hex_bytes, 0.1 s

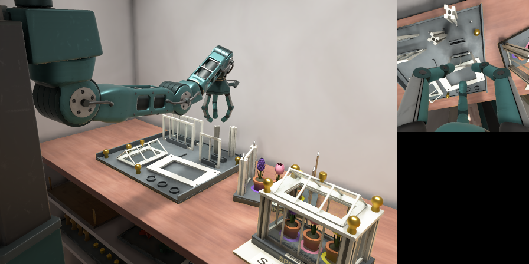R 78 369 1195, 1 100 -3, 9 -3 -100, 40, tips 0 -28 152, 25 14 153, -25 14 152. Base. Camera 573, 1 34 94, 100 -2 0

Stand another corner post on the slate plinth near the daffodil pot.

8097D180D82D82083ABAB800800800800800800800800800800800800
